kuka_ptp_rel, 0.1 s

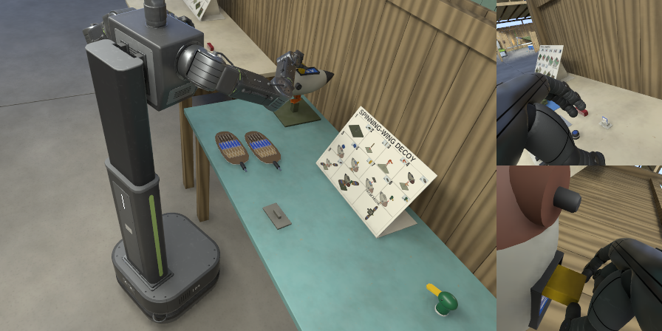R joints 57 17 -59 61 13 -27 -27, 764 -98 1057, 82 -35 -45, 41 91 3, 16, tips 13 20 91, 14 58 92, 5 38 53, -9 36 47, -18 35 43. L joints -4 60 2 113 19 -49 86, 545 429 1086, 57 -22 -79, -66 -69 -29, 50, tips 12 -7 104, 20 -70 105, 6 -70 105, -8 -34 55, -18 -33 50. Torso joints 854. Base. Camera -623 -980 1888, 57 47 -67, 69 -72 8

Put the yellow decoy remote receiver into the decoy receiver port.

R: PTP_REL {A1 -0.16, A2 -0.08, A3 0.05, A4 -0.30, A5 -0.19, A6 0.32, A7 0.05}
R: GRIP(0.7)
